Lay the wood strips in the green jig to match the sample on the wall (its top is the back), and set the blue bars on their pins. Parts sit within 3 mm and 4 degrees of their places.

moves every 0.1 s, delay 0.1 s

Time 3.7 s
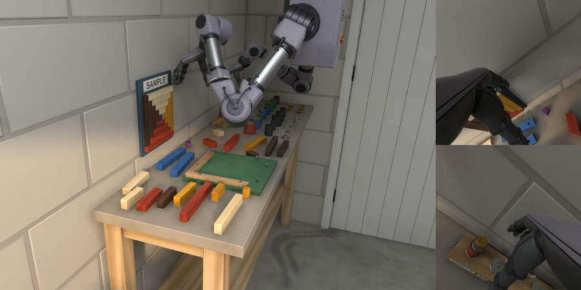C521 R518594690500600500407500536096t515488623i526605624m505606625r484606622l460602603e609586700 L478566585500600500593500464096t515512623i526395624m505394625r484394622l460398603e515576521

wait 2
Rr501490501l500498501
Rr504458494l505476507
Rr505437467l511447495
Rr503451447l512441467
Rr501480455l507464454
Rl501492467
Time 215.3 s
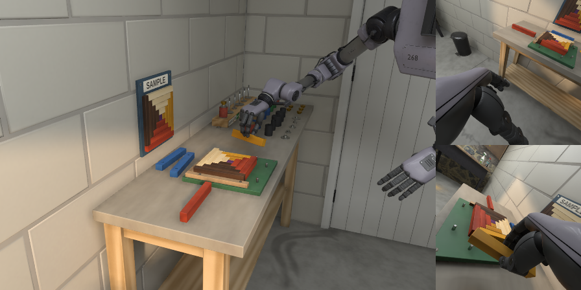C521 R531613572477594475437466430017t515529624i522560625m505561625r488543556l472540551e622559644 L634614489488575565583472548096t515512623i526395624m505394625r484394622l460398603e740585481

R485507481493478504500
R486512480493479504500
R489518484494483503500
R493523488496488502500
R497521494
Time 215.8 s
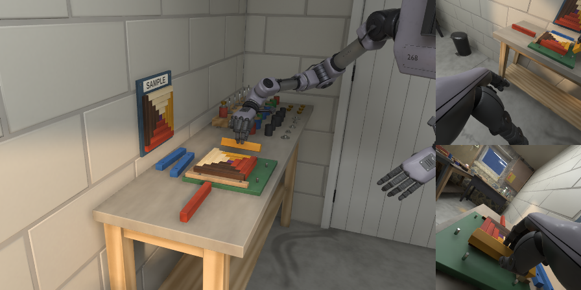C521 R524619562482589458466454418017t515529624i522560625m505561625r488543556l472540551e612570630 L634614489488575565583472548096t515512623i526395624m505394625r484394622l460398603e740585481

R499514498499498500500
hold
hold
Rt502513497
R500500501
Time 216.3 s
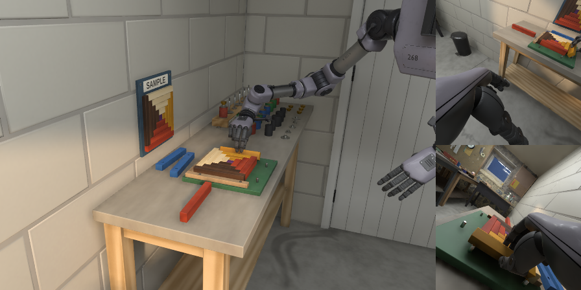C521 R524624561483588456469453418017t515529624i522560625m505561625r488543556l472540551e612573627 L634614489488575565583472548096t515512623i526395624m505394625r484394622l460398603e740585480

R499501501t501508498i500495499m500496498
R498503500500499500500t500502500i500499500m500499500
R498503499t499500500i500501500m500501500
Rt500500499m500501500
R499499501t500500499i500501500m500501500
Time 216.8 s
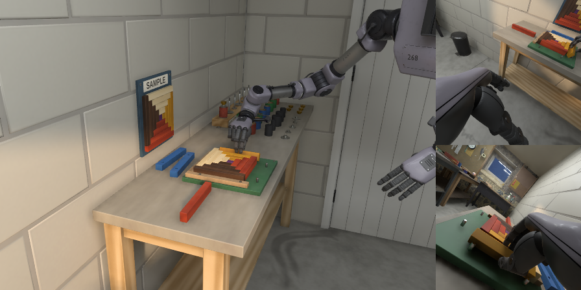C521 R523625561484588456470453417020t515527625i522562626m505562626r488543556l472540551e611573626 L634614489488575565583472548096t515512623i526395624m505394625r484394622l460398603e740585480

R499498500t500499500i500501500m500501500
R499497498499500500500t500496500i500504500m500504500
R498499495497500501500t500493500i501509500m500509500r500498504l500499503
R497501493496500501500t500495500r500497506l500499504
R497502492496500501500t500499501r500497507l500499505
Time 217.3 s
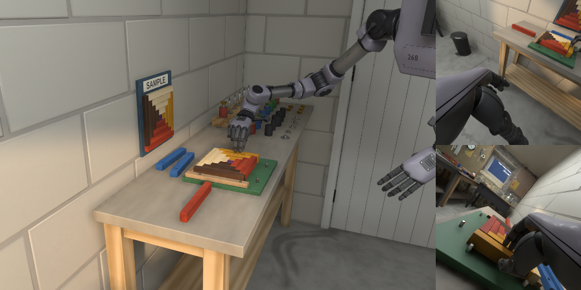C521 R522624560483587453470450418033t515522624i522569626m505569626r488542558l473539553e610574625 L634614489488575565583472548096t515512623i526395624m505394625r484394622l460398603e740585480

R497501492496500501500r500499506l500499504
R498501494497500501500t500502500l500499504
R499501497498500501500
Rr500500501
R500500499t501502500
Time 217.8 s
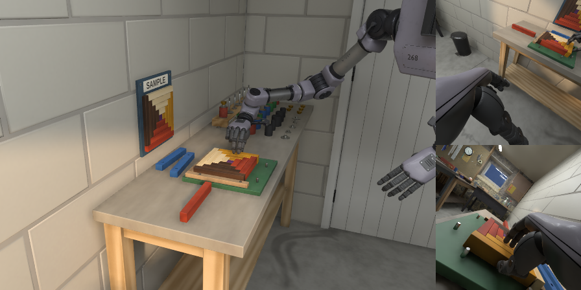C521 R521624557481584449471446421036t515521625i523571626m505572626r489540565l473538559e610575623 L634614489488575565583471548096t515512623i526395624m505394625r484394622l460398603e740585480

hold
Rt501503500
R500500500t501500500i500503500m500502500
R502498504t501500499
R502493506
R501483505t500499500
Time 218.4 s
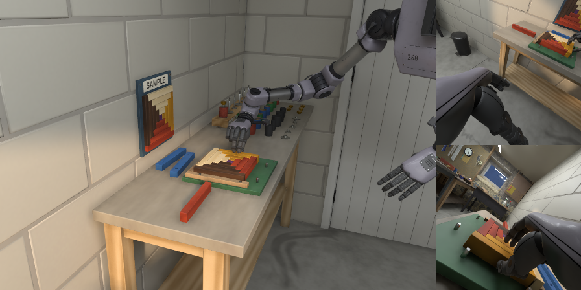C521 R522623558481584449471446421038t516521624i523574626m505573626r489540566l473538559e610574625 L634614489488575565583471548096t515512623i526395624m505394625r484394622l460398603e740585480

R499474499502504499500
R497467492505511498500
R496466487506517497500
R494472483506521497500
R493482482506522496500
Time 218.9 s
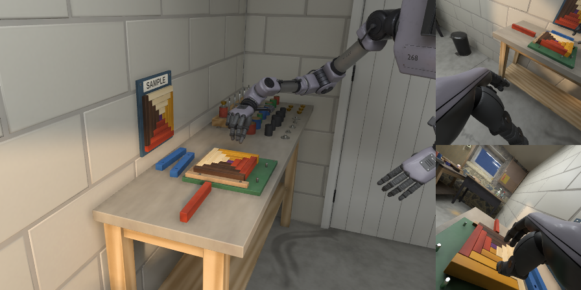C521 R520609555476589461453454425040t515519624i523574626m505574626r489540566l473538559e615573628 L634614489488575565583471548096t515512623i526395624m505394625r484394622l460398603e740585480

R492491481506524496500
R491496482507526495500
R490499481506526494500
R490500481506526493500
R490501481506527492500
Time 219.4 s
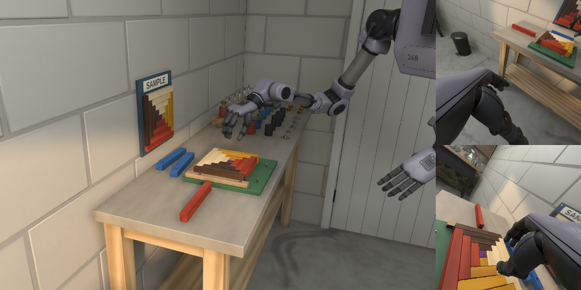C521 R515606547473594481421467449040t515519624i523574626m505574626r489540566l473538559e619591599 L634614489488575565583472548096t515512623i526395624m505394625r484394622l460398603e740585481

R490501481506527491500
R490500481505526491500
R490500480504526490500
R490501481503526490500
R490501480502526490500
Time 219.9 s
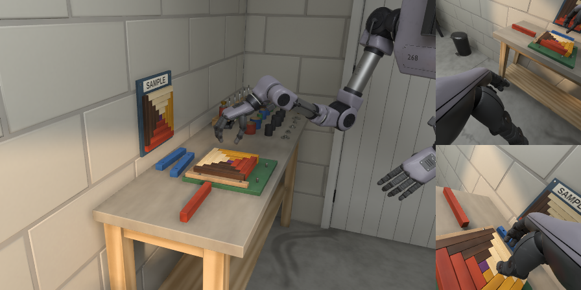C521 R510606538484599497402484490040t515519624i523574626m505574626r489540566l473538559e614591565 L634614489488575565583472548096t515512623i526395624m505394625r484394622l460398603e740585481

R489503480501526490500
R490505481500526490500
R492512485500522492500
R494520489500516494500
R497523494500509496500
